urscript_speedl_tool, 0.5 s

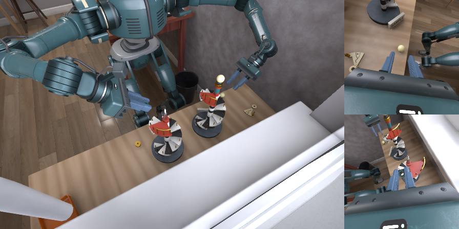R -80 391 305, 67 71 22, 31 0 -95, 16. L 285 610 593, -62 71 -34, -48 0 88, 37. Base. Camera 677, -1 82 57, 100 1 0

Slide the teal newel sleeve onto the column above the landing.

speedl(in_tool([0.056, -0.003, -0.004, 0.00, 0.00, 0.00]), a=5) # right
rq_move(255) # right
speedl(in_tool([0.000, 0.000, 0.000, 0.00, 0.00, 0.00]), a=5) # left
rq_move(169) # left
set_base([0.000, 0.000, 0.000])
